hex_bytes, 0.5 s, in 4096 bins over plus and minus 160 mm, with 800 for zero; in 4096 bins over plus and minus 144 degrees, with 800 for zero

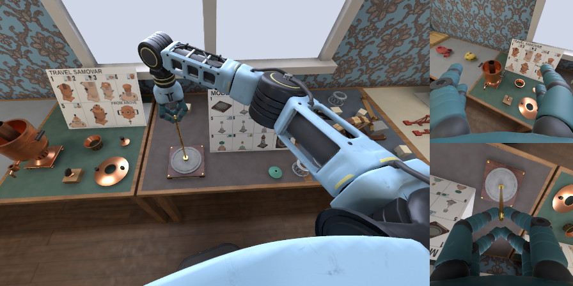R -139 427 425, 0 100 0, -94 0 -34, 2, tips 18 -9 130, 19 9 130, -19 4 130, -19 -6 130. L -603 213 168, -43 38 82, 88 0 47, 112, tips 19 66 131, 19 -66 131, -19 -66 131, -19 66 131. Base. Head -18 54. Camera 722, 0 81 59, 100 0 0

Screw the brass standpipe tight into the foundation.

87F72A7FF8037FFB6AFFF800800800800800800800800800800800800800800800800800800000800800800800800800800800800800800800800800800800800
